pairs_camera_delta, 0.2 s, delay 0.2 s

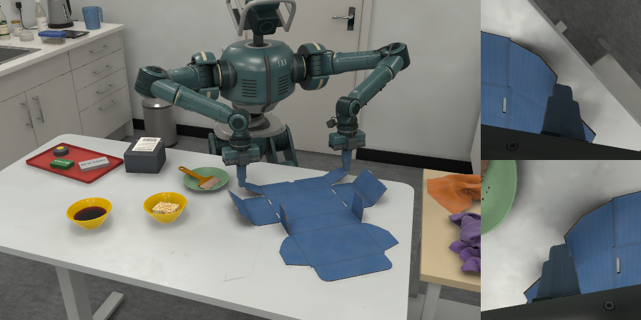R 4 73 1521, 3 93 37, 97 -12 22, 0. L 356 23 1601, 6 93 37, 97 -14 22, 0. Base. Camera 811, -2 -89 -46

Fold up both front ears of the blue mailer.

R: position x=-15 y=+30 z=+11 rotation rx=+0.3 ry=+0.2 rz=-0.8 | L: position x=+16 y=+26 z=+17 rotation rx=-0.2 ry=-0.2 rz=+0.8 | base forward=+0 left=+0 turn_left=+0.0
